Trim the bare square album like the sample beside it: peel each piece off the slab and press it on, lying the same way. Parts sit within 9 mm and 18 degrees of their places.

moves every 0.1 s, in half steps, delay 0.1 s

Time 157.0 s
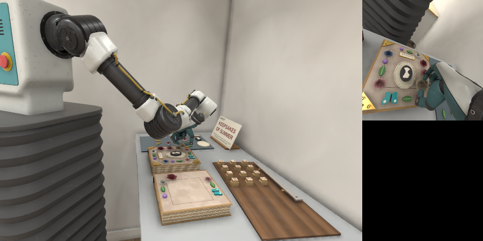C514 R506585464500600501401500515016t517525607i517567608m506545563r490543556l478542551e486540401

R527498367498452502500
R527498369498450502500
R525496369498450500500
R523496371500448500500
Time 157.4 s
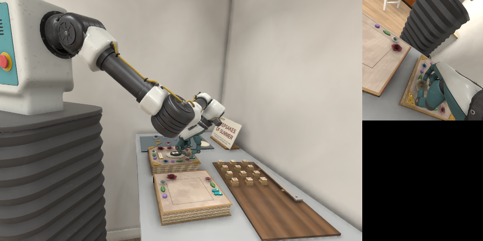C514 R513585434500600500403500476016t517525607i517567608m506545563r490543556l478542551e496526377

R519496379500450500500
R518498393498452502500
R513498419498462502500
R508502448498474500500
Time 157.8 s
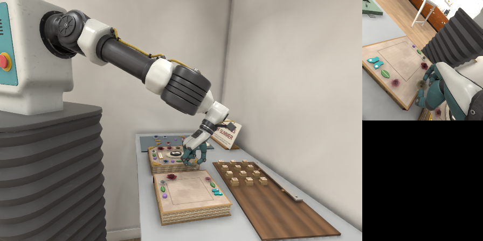C514 R516585414499600500414499448016t517525607i517567608m506545563r490543556l478542551e502511366

R503504474500486500500
R500508490
R500506498
R498504500
